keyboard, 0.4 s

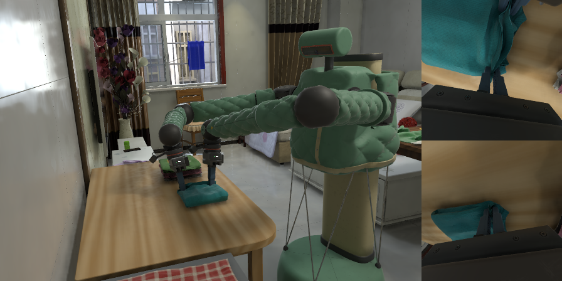R -131 474 1190, 18 97 -17, -27 21 94, 7. L -19 473 1225, -5 97 -23, -29 21 93, 8. Camera 493, -1 24 97, 100 5 0

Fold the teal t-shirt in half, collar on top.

R> r5 s1 L> r5 s2
